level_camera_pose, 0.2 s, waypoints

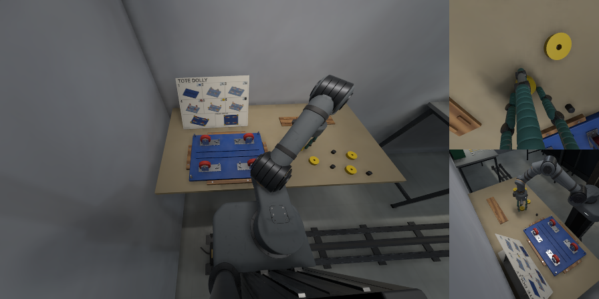R 443 718 516, 0 100 -1, 31 -1 -95, 62. Base. Camera 735, 0 83 56, 100 0 0
R611680379500600499531499405062 B500500500

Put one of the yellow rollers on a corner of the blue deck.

R611680379501600499531499405043
